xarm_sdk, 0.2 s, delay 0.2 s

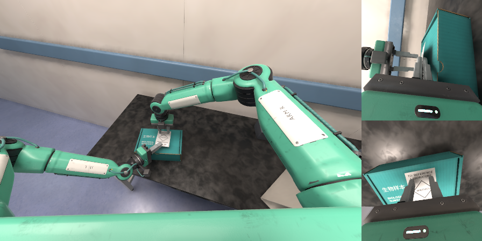R 589 81 114, -1 0 -100, -9 -100 0, 35. L 508 101 105, 69 -71 -13, -10 9 -99, 0. Base. Head -1 49. Camera 134 0 729, 66 -2 -75, -3 -100 0
right.set_servo_cartesian([589.5, 81.3, 114.2, 180.0, 0.6, -5.0])
right.set_gripper_position(269)
left.set_servo_cartesian([507.7, 100.9, 105.2, -97.7, -0.6, -135.6])
left.set_gripper_position(3)
base.move(0.0, 0.0, 0.0)
head.move(-1.5, 48.7)

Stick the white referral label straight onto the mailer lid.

right.set_servo_cartesian([588.9, 80.6, 91.3, 180.1, 0.7, -4.8])
left.set_servo_cartesian([507.9, 100.7, 105.2, -97.7, -0.6, -135.6])
left.set_gripper_position(0)
